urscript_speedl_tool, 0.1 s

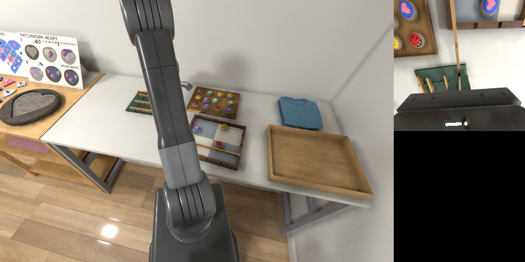R -116 614 678, 0 100 0, -26 0 -97, 5. Base. Camera 1512, 0 77 64, 100 0 0

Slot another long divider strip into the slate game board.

speedl(in_tool([0.220, 0.099, 0.001, 0.02, -0.02, 0.06]), a=5)
rq_move(254)
set_base([0.000, 0.000, 0.00])
